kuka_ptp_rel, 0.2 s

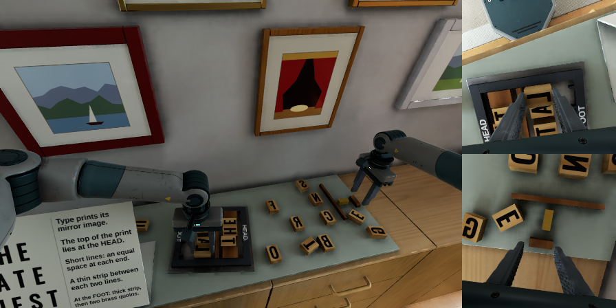R joints 62 64 -71 67 -99 78 -87, 616 -636 59, 0 0 -100, 100 -2 0, 58. L joints 85 14 -108 105 -100 73 -98, 522 -6 71, -3 1 -100, 18 98 0, 49. Torso joints 892. Base. Camera 165 -21 716, 77 -16 -62, -20 -98 0

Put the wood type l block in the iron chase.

R: PTP_REL {A1 -0.08, A2 -0.32, A3 -0.05, A4 -0.44, A5 -0.03, A6 -0.12, A7 -0.15}
L: PTP_REL {A1 -0.14, A2 0.02, A3 -0.09, A4 -0.16, A5 -0.13, A6 -0.12, A7 -0.12}
L: GRIP(40.6)
